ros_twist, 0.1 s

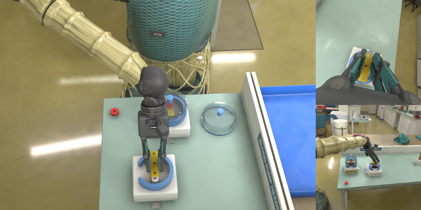R 814 123 141, 53 13 -84, 26 -96 1, 21. Camera 1302 242 1065, -59 -13 -80, -21 98 0

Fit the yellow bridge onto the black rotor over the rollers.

twist: {linear: {x: -0.003, y: 0.004, z: -0.029}, angular: {x: 0.00, y: 0.00, z: 0.00}}
gripper: {position: 0.000}
